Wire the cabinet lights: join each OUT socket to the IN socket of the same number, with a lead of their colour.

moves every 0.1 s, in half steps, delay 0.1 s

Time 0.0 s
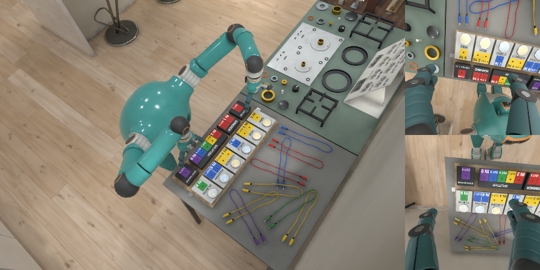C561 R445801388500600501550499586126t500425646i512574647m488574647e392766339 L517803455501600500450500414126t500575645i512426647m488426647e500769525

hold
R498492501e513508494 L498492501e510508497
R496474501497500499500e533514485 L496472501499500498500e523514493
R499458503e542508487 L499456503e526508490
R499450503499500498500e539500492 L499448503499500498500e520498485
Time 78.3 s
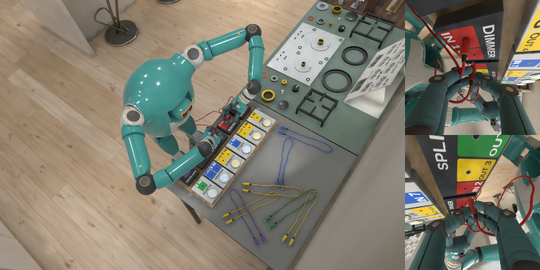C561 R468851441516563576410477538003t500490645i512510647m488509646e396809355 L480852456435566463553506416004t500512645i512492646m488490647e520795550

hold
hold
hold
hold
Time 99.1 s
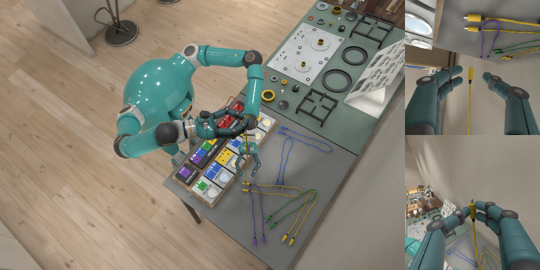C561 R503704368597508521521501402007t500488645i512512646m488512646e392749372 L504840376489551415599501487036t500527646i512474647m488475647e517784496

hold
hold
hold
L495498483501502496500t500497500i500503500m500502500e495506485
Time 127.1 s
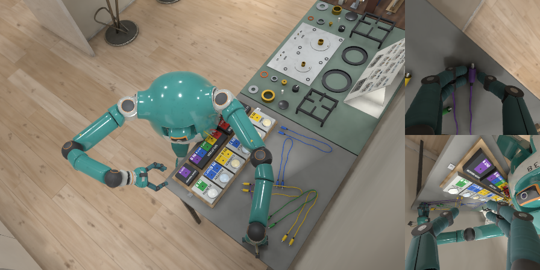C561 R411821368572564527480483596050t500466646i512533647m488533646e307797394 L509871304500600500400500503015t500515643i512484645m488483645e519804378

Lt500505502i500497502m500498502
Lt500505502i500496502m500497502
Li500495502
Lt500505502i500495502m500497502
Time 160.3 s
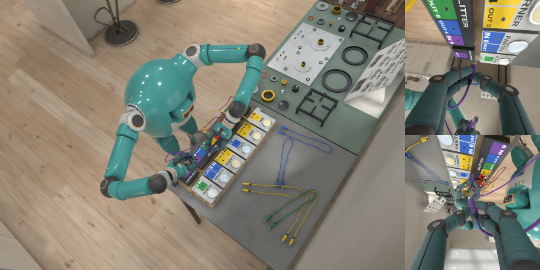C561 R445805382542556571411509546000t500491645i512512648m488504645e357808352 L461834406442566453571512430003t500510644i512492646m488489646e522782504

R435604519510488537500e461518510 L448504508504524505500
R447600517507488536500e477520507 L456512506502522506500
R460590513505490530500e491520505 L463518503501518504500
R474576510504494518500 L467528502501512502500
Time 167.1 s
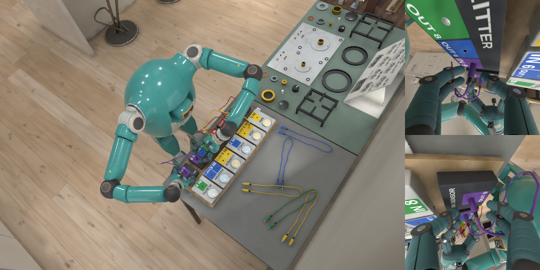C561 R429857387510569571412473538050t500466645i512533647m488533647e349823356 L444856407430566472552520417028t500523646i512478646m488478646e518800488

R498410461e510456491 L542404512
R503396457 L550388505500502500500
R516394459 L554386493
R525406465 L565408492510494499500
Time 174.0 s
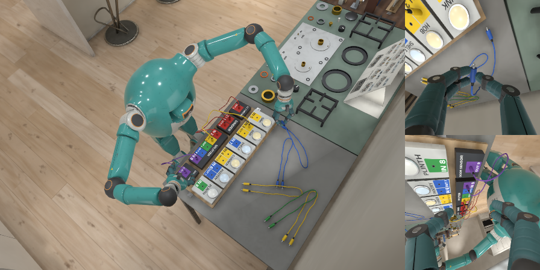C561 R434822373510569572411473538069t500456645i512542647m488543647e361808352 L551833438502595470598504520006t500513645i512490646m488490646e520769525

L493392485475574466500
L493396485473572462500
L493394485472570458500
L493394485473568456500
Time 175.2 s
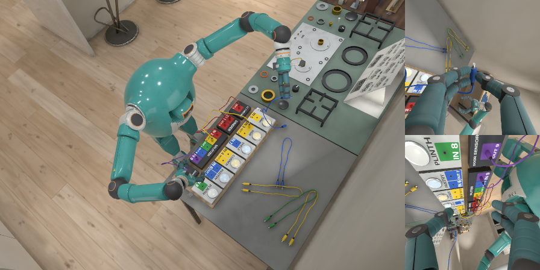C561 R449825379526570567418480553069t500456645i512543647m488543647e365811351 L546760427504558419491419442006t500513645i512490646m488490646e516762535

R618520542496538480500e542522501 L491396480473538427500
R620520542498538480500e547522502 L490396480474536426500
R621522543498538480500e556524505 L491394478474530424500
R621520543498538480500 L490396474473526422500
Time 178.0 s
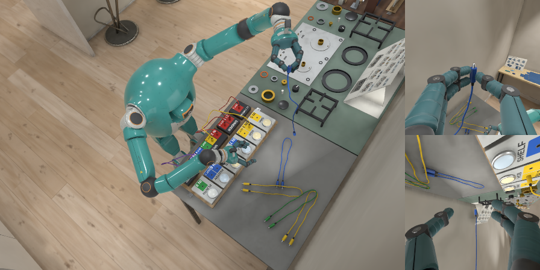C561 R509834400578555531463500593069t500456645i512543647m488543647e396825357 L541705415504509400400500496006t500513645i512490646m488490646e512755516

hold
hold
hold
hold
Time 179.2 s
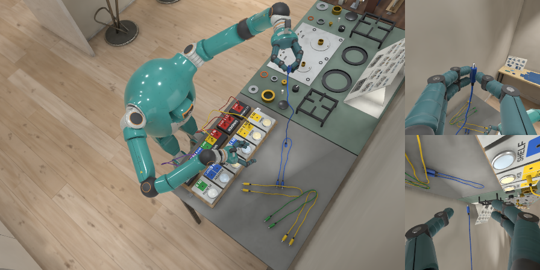C561 R509834400578555531463500593069t500456645i512543647m488543647e396825357 L541705415504509400400500496006t500513645i512490646m488490646e512755516

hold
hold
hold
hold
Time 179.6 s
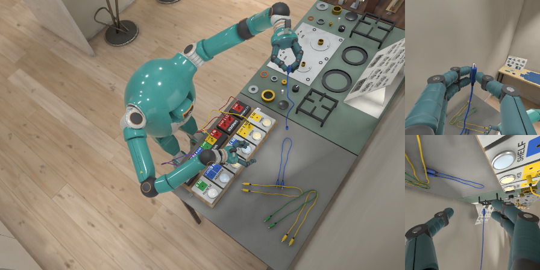C561 R509834400578555531463500593069t500456645i512543647m488543647e396825357 L541705415504509400400500496006t500513645i512490646m488490646e512755516

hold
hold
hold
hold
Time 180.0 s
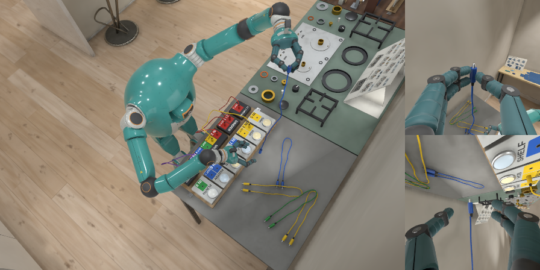C561 R509834400578555531463500593069t500456645i512543647m488543647e396825357 L541705415504509400400500496006t500513645i512490646m488490646e512755516

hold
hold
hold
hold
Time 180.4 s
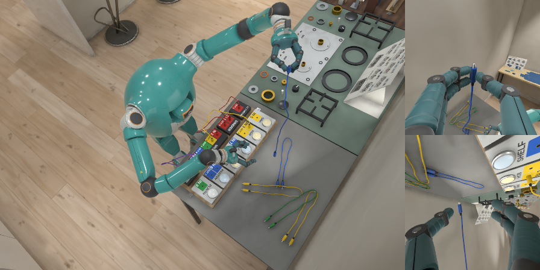C561 R509834400578555531463500593069t500456645i512543647m488543647e396825357 L541705415504509400400500496006t500513645i512490646m488490646e512755516

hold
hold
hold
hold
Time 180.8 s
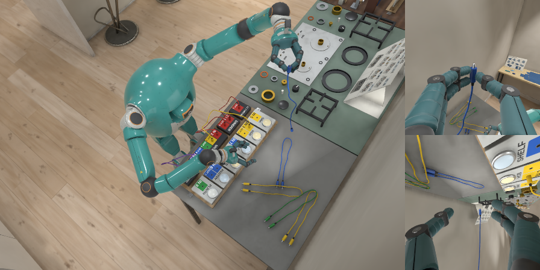C561 R509834400578555531463500593069t500456645i512543647m488543647e396825357 L541705415504509400400500496006t500513645i512490646m488490646e512755516

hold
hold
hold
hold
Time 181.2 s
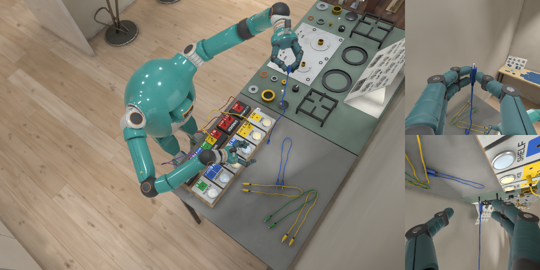C561 R509834400578555531463500593069t500456645i512543647m488543647e396825357 L541705415504509400400500496006t500513645i512490646m488490646e512755516

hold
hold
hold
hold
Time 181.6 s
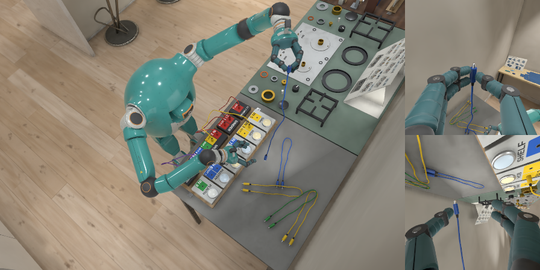C561 R509834400578555531463500593069t500456645i512543647m488543647e396825357 L541705415504509400400500496006t500513645i512490646m488490646e512755516

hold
Lt500485494m500514494
hold
hold
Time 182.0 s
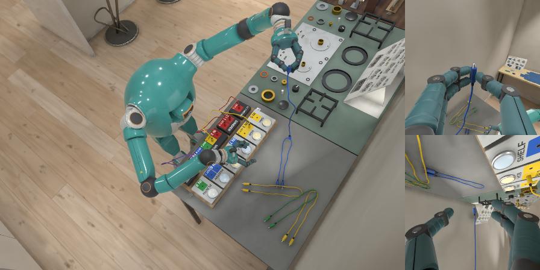C561 R509834400578555531463500593069t500456645i512543647m488543647e396825357 L541705415504509400400500496006t500513645i512490646m488490646e512755516

hold
hold
R519496515
R541492531
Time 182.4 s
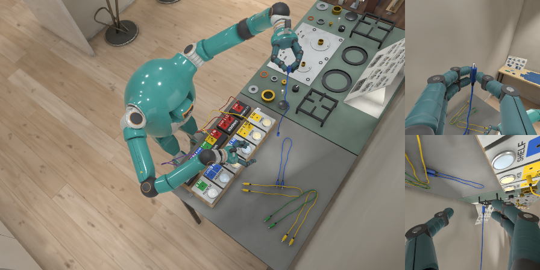C561 R509834400578555531463500593069t500456645i512543647m488543647e396825357 L541705415504509400400500496007t500513645i512490646m488490646e512755516

R564486549
R578484559
R569484553
R548488539
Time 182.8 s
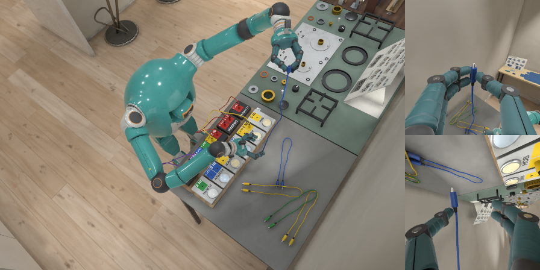C561 R522832410578555532462500593069t500456645i512543647m488543647e411824363 L541705415504509400400500496007t500513645i512490646m488490646e512755516

R525494519
R508498506
hold
hold
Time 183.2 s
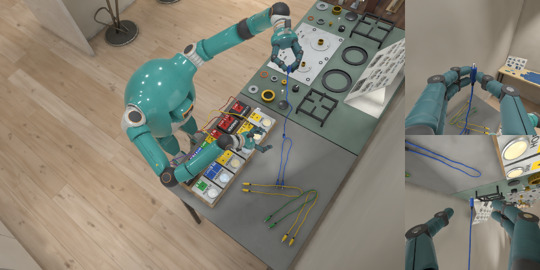C561 R528830415578555531463500593069t500456645i512543647m488543647e418822367 L541705415504509400400500496007t500513645i512490646m488490646e512755516

hold
hold
hold
hold
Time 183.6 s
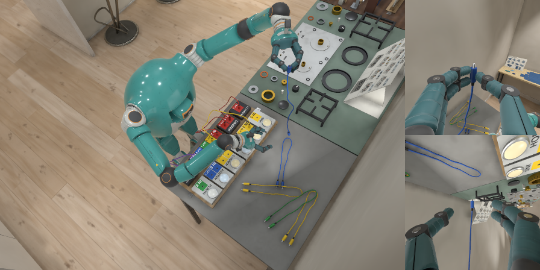C561 R528830415578555531463500593069t500456645i512543647m488543647e418822367 L541705415504509400400500496007t500513645i512490646m488490646e512755516

hold
hold
R510518493507500487500t500505500i500496500m500496500
R522534483514500477500t500512500i500488500m500488500
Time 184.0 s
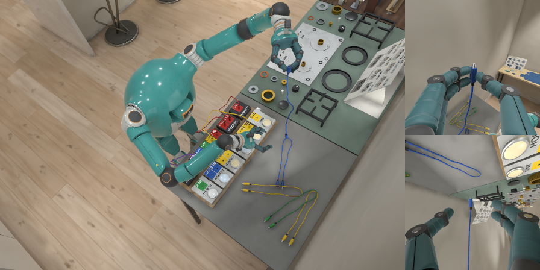C561 R528830415578555531463500593069t500456645i512543647m488543647e418822367 L541705415504509400400500496007t500513645i512490646m488490646e512755516

R526542477517500474500t500512500i500488500m500488500
R525536479515500474500t500512500i500488500m500488500
R515524487509500482500t500503500i500498500m500498500
Rt500509498i500493498m500493498
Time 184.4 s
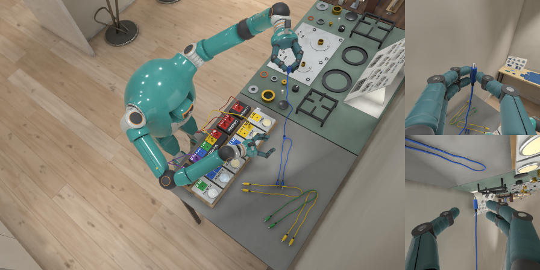C561 R534837411586536536462496593045t500469645i512531647m488531647e413834369 L541705414504509400400500496007t500513645i512490646m488490646e512755516

R500500500t500502500i500498500m500498500
Rt500507499i500493499m500494499
Rt500499501i500499501m500499501
Rt500505499i500496499m500496499
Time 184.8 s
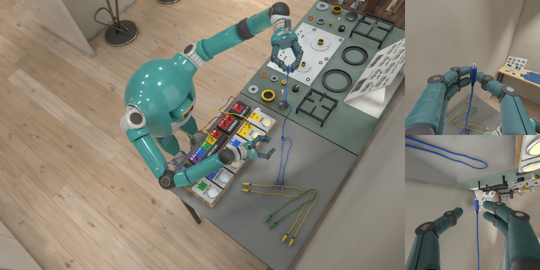C561 R534838410587533537462496593035t500475645i512526646m488526646e413836369 L541705415504509400400500496007t500513645i512490646m488490646e512755516

Rt500497501i500502501m500501501
hold
hold
Ri500501500
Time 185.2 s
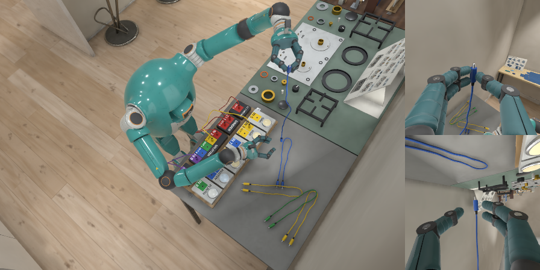C561 R534838410587533537462496593034t500474645i512525647m488525647e413836369 L541705415504509400400500496007t500513645i512490646m488490646e512755516

hold
hold
R515498508495502506500t500505500i500494500m500494500
R533496517492502513500
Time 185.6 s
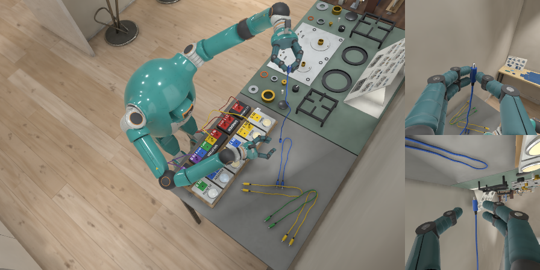C561 R534839410587534536463496593036t500473646i512526647m488526647e414835370 L541705415504509400400500496007t500513645i512490646m488490646e512755516

R541492525488502516500t500502499i500498499m500498499
R544494526488502516500t500508498i500494498m500494498
R543496522493500511500t500501500i500499500m500499500
R537496518497500505500t500500501
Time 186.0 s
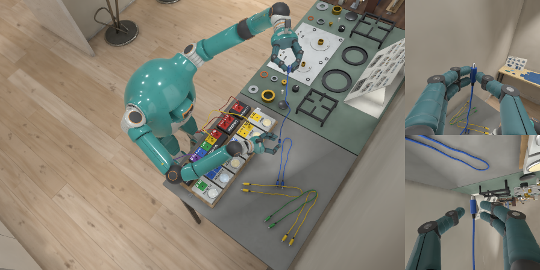C561 R542838415583545533464500593025t500478645i512521646m488521646e424829374 L541705415504509400400500496007t500513645i512490646m488490646e512755516

R522498510
hold
hold
hold
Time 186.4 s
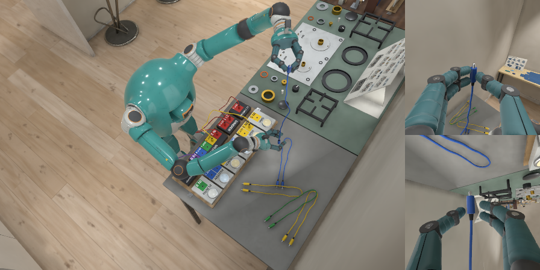C561 R547837418582547532463500593025t500478646i512520647m488520647e429826378 L541705415504509400400500496007t500513645i512490646m488490646e512755516

hold
hold
hold
hold
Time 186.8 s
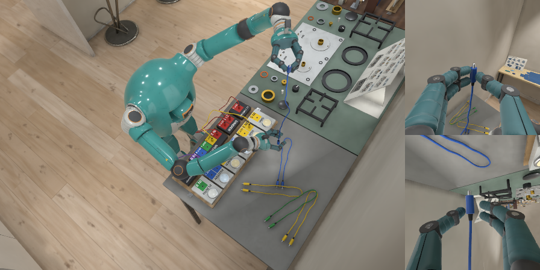C561 R547837418582547532464500593025t500478646i512520647m488520647e429826378 L541705415504509400400500496007t500513645i512490646m488490646e512755516

hold
hold
R486502490497500503500t500505500i500495500m500495500
R473504481496500508500
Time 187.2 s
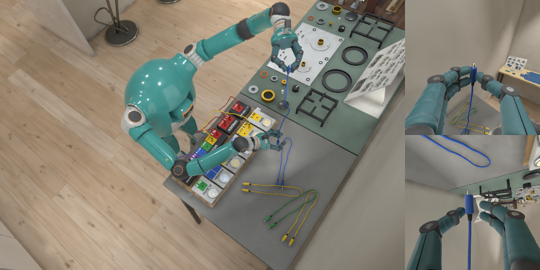C561 R547837418582547532464500593025t500479646i512520647m488520647e428826377 L541705415504509400400500496007t500513645i512490646m488490646e512755516

R479502486495500506500t500505500i500495500m500495500
R492500496t500505500i500495500m500495500
Rt500505500i500495500m500495500
Rt500505500i500495500m500495500
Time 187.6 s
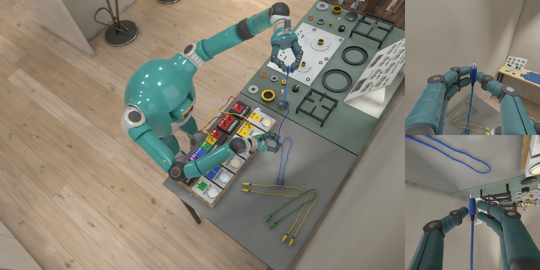C561 R543838415581551531464501593013t500484646i512515647m488515647e426825375 L541705415504509400400500496007t500513645i512490646m488490646e512755516

Rt500505500i500495500m500494500
Rt500501500i500499500m500494500
Rm500494500
Rt500505498i500495498m500498499
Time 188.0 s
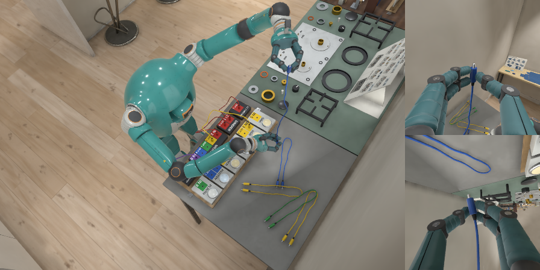C561 R543838415580551531464501593005t500488646i512512647m488508647e426825375 L541705415504509400400500496007t500513645i512490646m488490646e512755516

Rt500512495i500490496m500494496
Rt500517492i500485494m500491494
Rt500515492i500484493m500491495
Rt500511494i500490496
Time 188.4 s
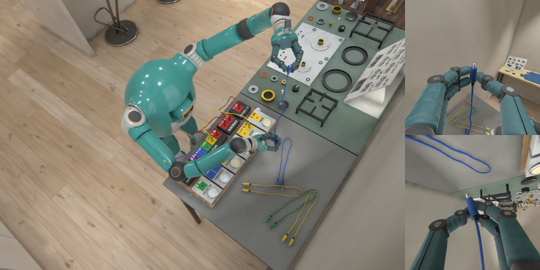C561 R543838415581551531464501593000t500496643i512504644m488503644e426825375 L541705415504509400400500496007t500513645i512490646m488490646e512755516

hold
Ri500493497
hold
hold
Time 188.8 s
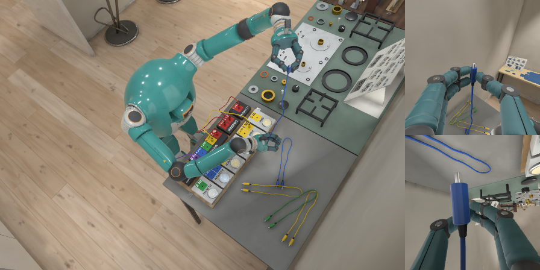C561 R543838415581551531464501593000t500497642i512503644m488503644e426825375 L541705415504509400400500496007t500513645i512490646m488490646e512755516

hold
Rt500508496i500495498m500494498
Rt500497500i500505500m500505500
Rt500482502i500518502m500518502
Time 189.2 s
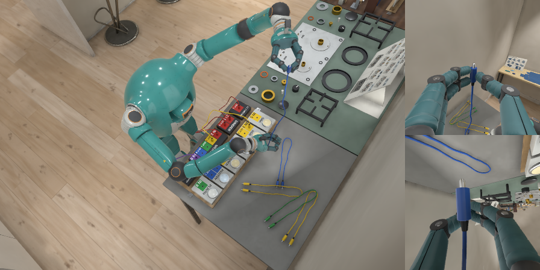C561 R543838415581551531464501593000t500497642i512503644m488503644e426825375 L541705415504509400400500496007t500513645i512490646m488490646e512755516

Rt500476503i500522502m500523502
Rt500481503m500518502
Rt500491501
hold
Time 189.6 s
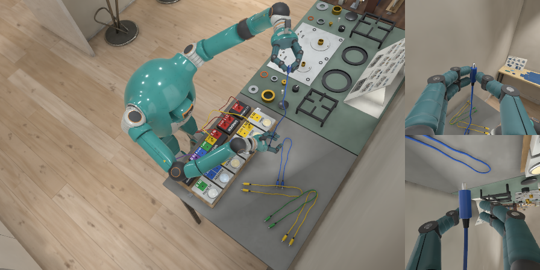C561 R543838415581551531464501593030t500476645i512523646m488523646e426825375 L541705415504509400400500496007t500513645i512490646m488490646e512755516

hold
hold
hold
hold
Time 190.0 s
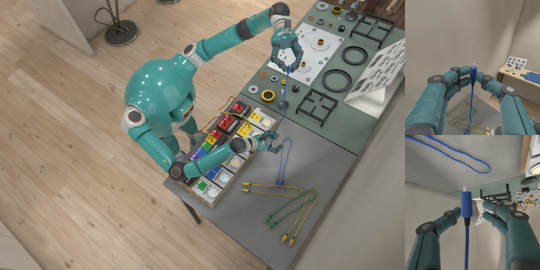C561 R543838415581551531464501593036t500473646i512526647m488526647e426825375 L541705415504509400400500496007t500513645i512490646m488490646e512755516

hold
R491500497
R474500490
R462500485
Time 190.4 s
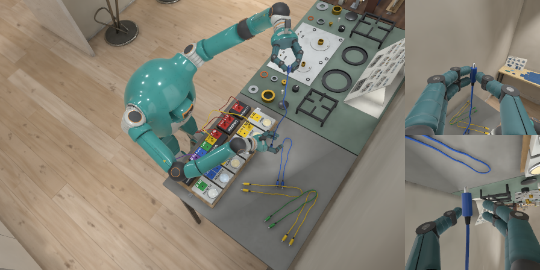C561 R543838415580551531464501593036t500473646i512526647m488526647e426826375 L541705415504509400400500496007t500513645i512490646m488490646e512755516

R457500484
R467500488
R484502495
hold
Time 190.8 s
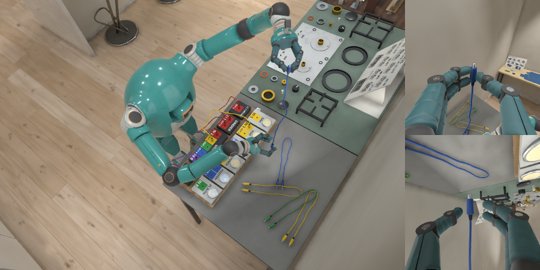C561 R535838411581551531464502593036t500473646i512526647m488526647e419827369 L541705415504509400400500496007t500513645i512490646m488490646e512755516

R500500500
hold
hold
hold
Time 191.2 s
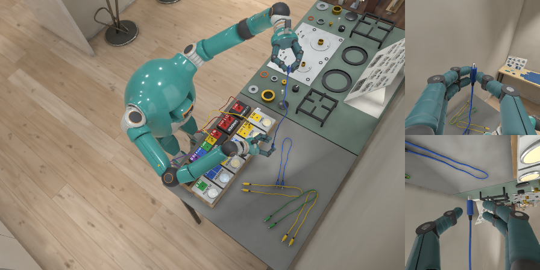C561 R534838411581551531464501593036t500473646i512526647m488526647e418827369 L541705415504509400400500496007t500513645i512490646m488490646e512755516

hold
hold
hold
hold
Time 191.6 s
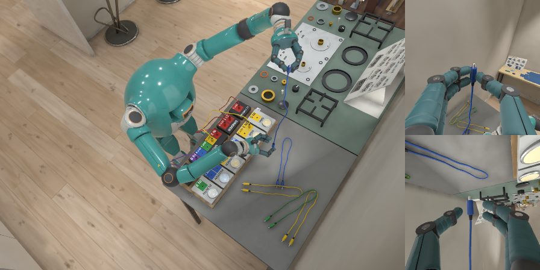C561 R534838411581551531464501593036t500473646i512526647m488526647e418827369 L541705415504509400400500496007t500513645i512490646m488490646e512755516

R474498490499500503500
R453498479498500507500
R468496479497498509500
R496496489495498510500
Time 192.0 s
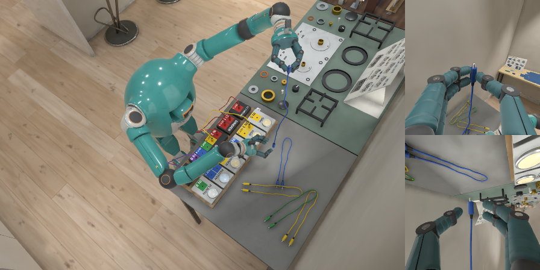C561 R529837409579553530464501593036t500473646i512526647m488526647e414827366 L541705415504509400400500496007t500513645i512490646m488490646e512755516

hold
R504500501499500503500
hold
hold
